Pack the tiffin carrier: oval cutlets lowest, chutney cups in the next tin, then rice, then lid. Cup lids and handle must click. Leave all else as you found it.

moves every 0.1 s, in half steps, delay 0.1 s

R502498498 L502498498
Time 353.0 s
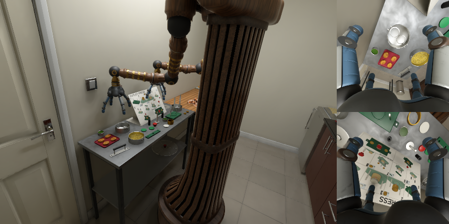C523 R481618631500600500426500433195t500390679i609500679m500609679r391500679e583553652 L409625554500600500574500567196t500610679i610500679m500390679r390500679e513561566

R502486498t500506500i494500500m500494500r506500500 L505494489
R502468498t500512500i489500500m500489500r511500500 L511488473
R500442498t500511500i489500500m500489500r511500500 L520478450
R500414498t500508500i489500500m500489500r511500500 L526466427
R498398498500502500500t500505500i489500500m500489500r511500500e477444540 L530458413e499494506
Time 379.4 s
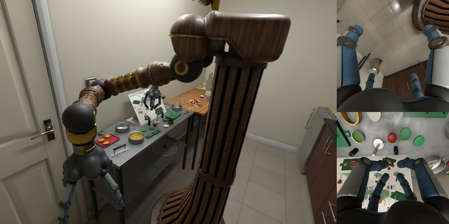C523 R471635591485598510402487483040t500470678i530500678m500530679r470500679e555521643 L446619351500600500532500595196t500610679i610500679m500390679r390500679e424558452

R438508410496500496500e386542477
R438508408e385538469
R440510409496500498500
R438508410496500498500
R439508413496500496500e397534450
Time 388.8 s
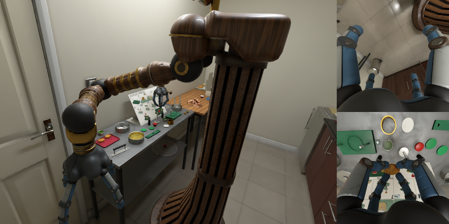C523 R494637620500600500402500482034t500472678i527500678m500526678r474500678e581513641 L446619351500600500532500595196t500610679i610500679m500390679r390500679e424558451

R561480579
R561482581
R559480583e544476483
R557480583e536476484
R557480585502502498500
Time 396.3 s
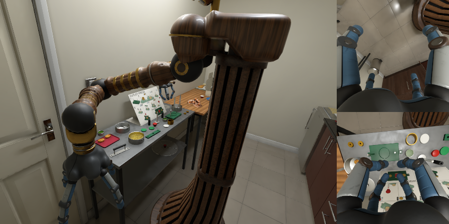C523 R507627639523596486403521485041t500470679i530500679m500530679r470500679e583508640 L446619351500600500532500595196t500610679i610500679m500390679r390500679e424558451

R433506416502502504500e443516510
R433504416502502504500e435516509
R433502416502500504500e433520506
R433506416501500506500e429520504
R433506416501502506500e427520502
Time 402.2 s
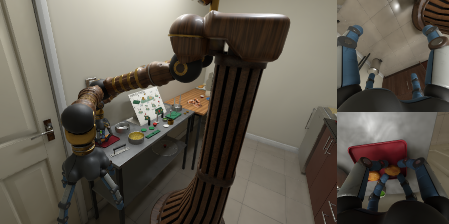C523 R390673512500600500401500489043t500469679i532500679m500532679r468500679e463555571 L446619351500600500532500595196t500610679i610500679m500390679r390500679e424558451

hold
Rt500505500i495500500m500495500r505500500
hold
Rt500501499i499500499m500498499r501500499
Rt500503498i496500498m500495498r504500498
Rr504500498
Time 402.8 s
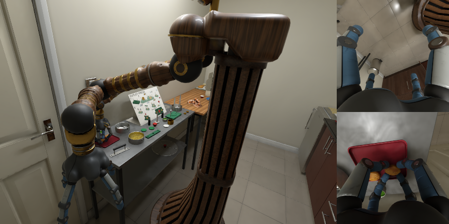C523 R390673512500600500401500489038t500472679i528500678m500529679r471500679e463555571 L446619351500600500532500595196t500610679i610500679m500390679r390500679e424558451

hold
Ri498500500
Rt500502500
hold
R504494500
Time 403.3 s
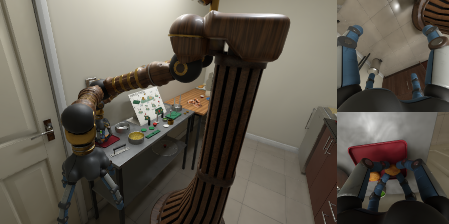C523 R390673512500600500401500489034t500473678i526500678m500527678r473500678e463555571 L446619351500600500532500595196t500610679i610500679m500390679r390500679e424558451

R504484500
R502468502
R502452500e493472507
R504452500
R504464500
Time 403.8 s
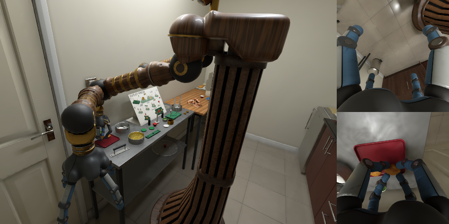C523 R391664512499600500401499489033t500474679i526500678m500527678r473500678e463549574 L446619351500600500532500595196t500610679i610500679m500390679r390500679e424558451

R502480502
hold
hold
R504498500
hold
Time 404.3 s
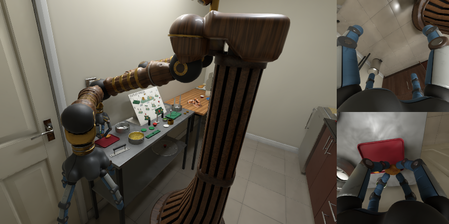C523 R390662512500600500401500489033t500474679i526500678m500527678r473500678e463548575 L446619351500600500532500595196t500610679i610500679m500390679r390500679e424558451

R511496507
R524494519
R542490537e519488544
R564484556e531482568
R579482565500498498500e545484582
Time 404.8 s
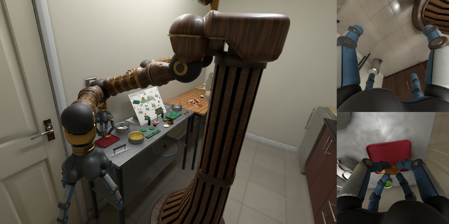C523 R397660518499600500401499489033t500474679i526500678m500526678r473500678e465546581 L446619351500600500532500595196t500610679i610500679m500390679r390500679e424558451

R583482570e549484580
R581482570e552478576
R579482569e556478575
R578482573e558476571
R576482573e563476568
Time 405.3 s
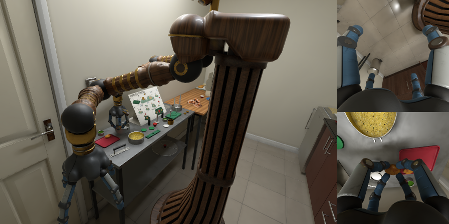C523 R419656537499600500401499488033t500474679i526500678m500526678r473500678e480540605 L446619351500600500532500595196t500610679i610500679m500390679r390500679e424558451

R574482575e569476566
R576484577500498498500e570478560
R574482577e574472559
R572482577e575470553
R568480578e577468549
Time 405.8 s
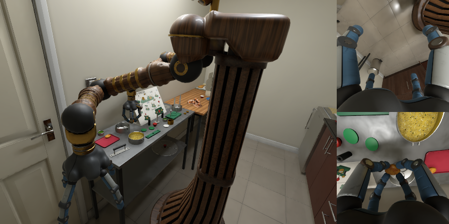C523 R441650561499600500401499488033t500474679i526500678m500526678r473500678e505530627 L446619351500600500532500595196t500610679i610500679m500390679r390500679e424558451

R568482578e576466543
R567482580e580468539
R568482578e583466536
R568482578500498500500e581462529
R567480580
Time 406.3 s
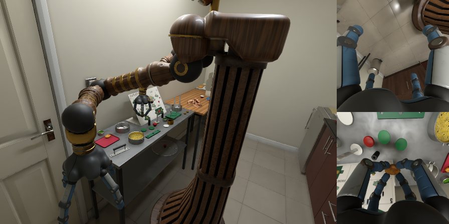C523 R458646581500600500401500487033t500474679i526500678m500526678r473500678e524522636 L446619351500600500532500595196t500610679i610500679m500390679r390500679e424558451

R568480578
R568482578
R566482578e576462509
R565482580e574458504
R566480578e574464500
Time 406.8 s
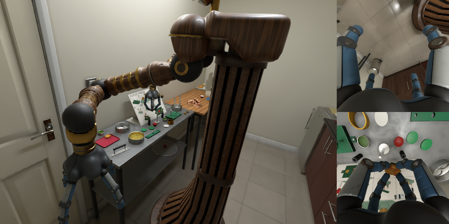C523 R476641603499600500401499486033t500474679i526500678m500526678r473500678e550511642 L446619351500600500532500595196t500610679i610500679m500390679r390500679e424558451

R568480578e573466496
R568480578500498498500e571468494
R568482578e569470492
R566482578e566472489
R566480578e564474487
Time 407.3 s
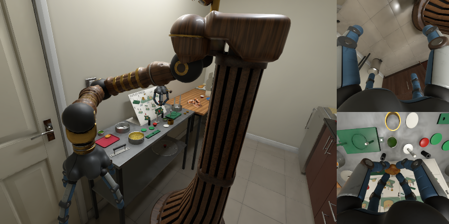C523 R495636626500600499401500486033t500474679i526500678m500526678r473500678e573501641 L446619351500600500532500595196t500610679i610500679m500390679r390500679e424558451

R566480578502500500500e562476485
R566480578e556482484
R563480580e548490485
R561480581e546490485
R559480583e540496486
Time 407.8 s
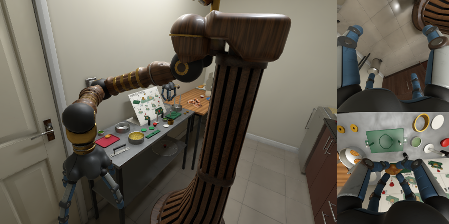C523 R512631649500600500401500485033t500474679i526500678m500526678r473500678e591495636 L446619351500600500532500595196t500610679i610500679m500390679r390500679e424558451

R557480585e536498488
R555480587e529506491
R553482586502498498500e525510493
R553482586e519516496
R550480588e514516498
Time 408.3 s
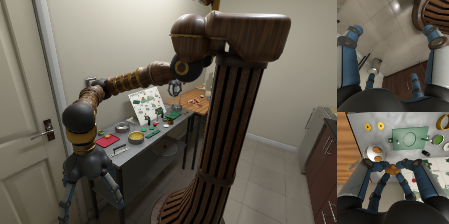C523 R528627674500600500401500484033t500474679i526500678m500526678r473500678e602495633 L446619351500600500532500595196t500610679i610500679m500390679r390500679e424558451

R547484582e508520501
R542494571e502524504
R531506550e497526506
R516518522e491520507
R504516504e489514507
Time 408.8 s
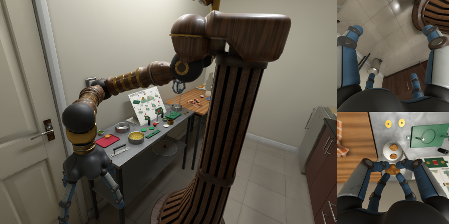C523 R538626693500600500401500484033t500474679i526500678m500526678r473500678e605501633 L446619351500600500532500595196t500610679i610500679m500390679r390500679e424558451

R500504498e494504503
Re498504502
hold
L502500498
hold
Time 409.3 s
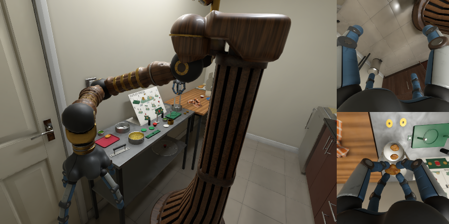C523 R538628693500600500401501484033t500474679i526500678m500526678r473500678e605503633 L446619351500600500532500595196t500610679i610500679m500390679r390500679e424558451

R500498498
R498498496
R497498494500498502500
hold
R502496496500500500500
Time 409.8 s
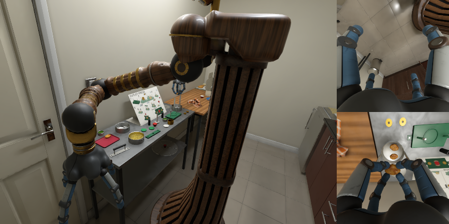C523 R538628693500600500401500484033t500474679i526500678m500526678r473500678e605503633 L446619351500600500532500595196t500610679i610500679m500390679r390500679e424558451

R502496498
hold
hold
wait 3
R500510498504500504500e502508500
R498526500507500511500e508516499
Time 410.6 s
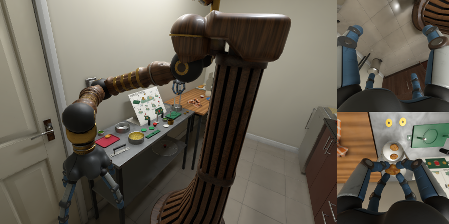C523 R538628693500600500401500484033t500474679i526500678m500526678r473500678e605503633 L446619351500600500532500595196t500610679i610500679m500390679r390500679e424558451

R496548500510500517500
R494566501513500524500
R496576502517500526500
R496578502519500526500e540570482 Le502498504
R496578498517500526500e532568482
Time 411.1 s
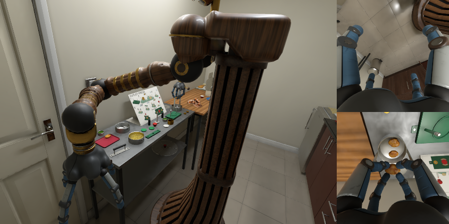C523 R536645695481597512403483483032t500474679i526500678m500526678r474500678e615518629 L446618351500600500532500595196t500610679i610500679m500390679r390500679e424558451

R498574496516502522500e528572481
R502566496511502513500e511564489
R502554496
R502534498
R500524496500500500500
